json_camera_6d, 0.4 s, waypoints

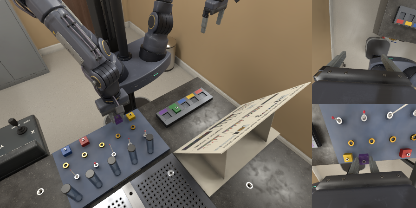R -156 54 729, 0 64 77, -82 44 -37, 29. L 266 -376 870, 0 64 77, -74 52 -43, 110. Base. Camera 664, 0 -64 -77
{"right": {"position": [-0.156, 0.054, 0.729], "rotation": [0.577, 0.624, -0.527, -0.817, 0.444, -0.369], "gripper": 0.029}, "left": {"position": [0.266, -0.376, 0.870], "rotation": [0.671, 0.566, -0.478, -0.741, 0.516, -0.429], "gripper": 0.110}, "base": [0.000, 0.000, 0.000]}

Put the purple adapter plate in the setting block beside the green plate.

{"right": {"position": [-0.072, 0.024, 0.721], "rotation": [0.577, 0.625, -0.526, -0.817, 0.444, -0.368], "gripper": 0.000}, "left": {"position": [0.266, -0.376, 0.870], "rotation": [0.671, 0.566, -0.479, -0.741, 0.516, -0.429], "gripper": 0.110}, "base": [0.000, 0.000, 0.000]}
